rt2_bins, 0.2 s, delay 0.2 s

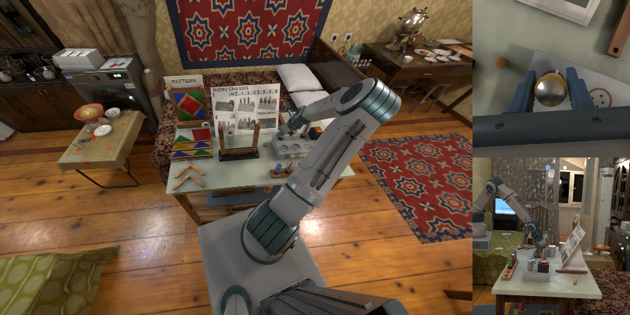R 541 -346 94, 42 9 -90, 22 -98 1, 35. Base. Camera -7 126 767, 56 -19 -81, -33 -95 0

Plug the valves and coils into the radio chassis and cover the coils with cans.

0 128 128 130 128 128 128 163 128 128 128
